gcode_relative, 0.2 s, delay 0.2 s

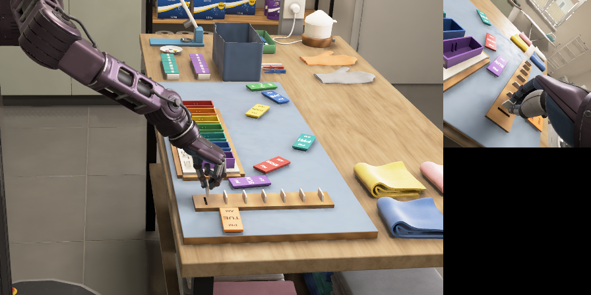R 430 -401 72, 1 0 -100, 100 0 1, 0, tips 13 33 105, 20 46 105, 6 46 105, -8 34 50, -18 34 45. Base. Camera 219 -1770 773, 16 90 -41, 99 -15 5

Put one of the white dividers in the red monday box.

G91 G1 X3.4 Y44.7 Z4.9 A0.0 B0.0 C0.0 S0.0
